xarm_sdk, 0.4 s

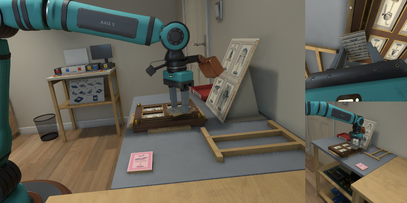R 776 82 68, 0 -1 -100, -55 83 -1, 57. Camera 801 -584 293, -16 95 -28, 98 14 -11
arm.set_servo_cartesian([775.7, 82.2, 68.2, -179.4, -0.2, -146.5])
arm.set_gripper_position(441)

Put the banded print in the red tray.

arm.set_servo_cartesian([800.5, 211.1, 67.7, -179.7, 0.2, -107.5])
arm.set_gripper_position(396)
